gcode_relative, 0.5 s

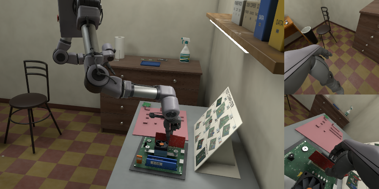R 382 -454 80, 6 -3 -100, 48 88 0, 34, tips 15 23 124, 23 71 125, 5 71 125, -11 40 66, -27 38 59. L 219 359 139, 39 3 -92, 69 -67 27, 96, tips 15 12 123, 26 -105 124, 5 -106 125, -16 -106 122, -40 -102 103. Base. Camera -68 -1407 713, 28 88 -38, 96 -29 4

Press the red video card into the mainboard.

T1 G91 G1 X0.4 Y0.0 Z-1.5 A0.0 B0.0 C0.0 S17.9
T1 M100 (thumb) 0.0 7.3 0.0
T1 M100 (index) -0.5 -7.5 0.0
T1 M100 (middle) 0.0 -8.5 0.0
